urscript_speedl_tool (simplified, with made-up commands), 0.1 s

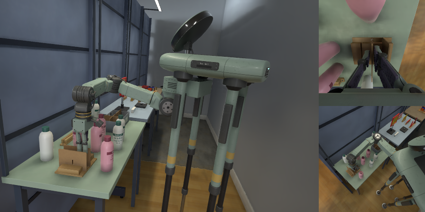R -298 423 766, 0 100 0, -10 0 -99, 10. Base. Camera 517, 2 25 97, 100 -9 0

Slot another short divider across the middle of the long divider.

speedl(in_tool([0.000, 0.000, 0.000, 0.00, 0.00, 0.00]), a=5)
rq_move(255)
set_base([0.000, 0.000, 0.00])
